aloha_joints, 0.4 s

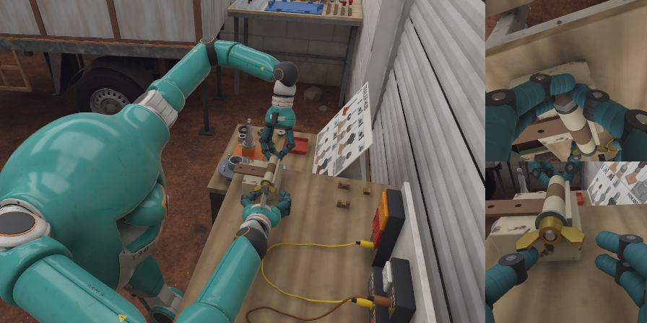R joints 100 37 -85 106 136 -7 33, 377 215 48, -13 95 -28, 99 14 1, 51, tips 0 -33 145, 12 34 146, -12 34 147. L joints -36 98 61 116 -60 80 12, 346 377 64, 4 -34 -94, 97 -19 12, 3, tips 0 12 145, 12 -1 142, -12 -16 147. Torso joints 430. Base. Camera 562 -453 692, -29 74 -61, 93 37 0
[-0.630, 1.719, 1.073, 2.025, -1.047, 1.391, 0.201, 0.03, 0.000, 0.012, 0.145, 0.012, -0.001, 0.142, -0.012, -0.016, 0.147, 1.741, 0.648, -1.487, 1.853, 2.368, -0.129, 0.584, 0.40, 0.000, -0.033, 0.145, 0.012, 0.034, 0.146, -0.012, 0.034, 0.147, 0.430, 0.000, 0.000, 0.000]

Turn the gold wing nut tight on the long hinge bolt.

[-0.630, 1.721, 1.072, 2.029, -1.045, 1.387, 0.203, 0.00, 0.000, 0.000, 0.140, 0.012, -0.001, 0.142, -0.012, 0.005, 0.138, 1.802, 0.667, -1.436, 1.821, 2.395, -0.198, 0.634, 0.43, 0.000, -0.037, 0.145, 0.012, 0.034, 0.146, -0.012, 0.035, 0.146, 0.430, 0.000, 0.000, 0.000]
